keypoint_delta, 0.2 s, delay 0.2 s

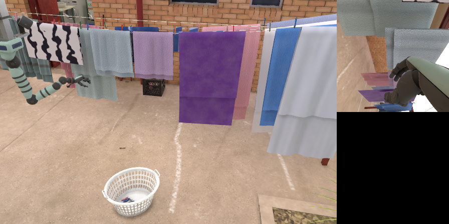R -788 1085 2299, 85 53 -5, 26 -33 91, 39, tips 15 20 125, 23 74 125, 5 74 125, -11 41 66, -27 37 60. Base. Camera 2068, 0 52 85, 100 -1 0

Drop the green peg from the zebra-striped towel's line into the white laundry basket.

R474433557519471494517462501t500500500i500500500m500500500r500500500l500500500
